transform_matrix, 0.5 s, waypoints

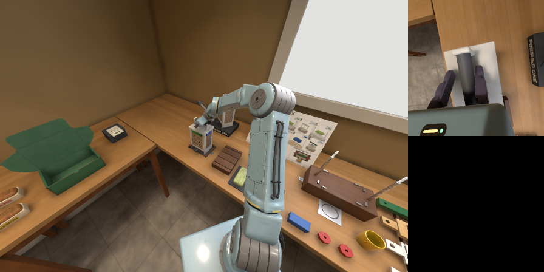R 687 -29 209, 48 35 -80, 59 -81 1, 40. Base. Head -17 41. Camera 20 159 705, 72 -22 -66, -30 -95 0
matrix: 0.649 0.587 0.484 0.687 0.475 -0.809 0.346 -0.029 0.595 0.005 -0.804 0.209; gripper: 0.040
base: 0.000 0.000 0.000
head: -0.303 0.719

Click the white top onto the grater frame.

matrix: 0.649 0.588 0.484 0.662 0.475 -0.809 0.346 -0.040 0.595 0.005 -0.804 0.266
base: 0.000 0.000 0.001
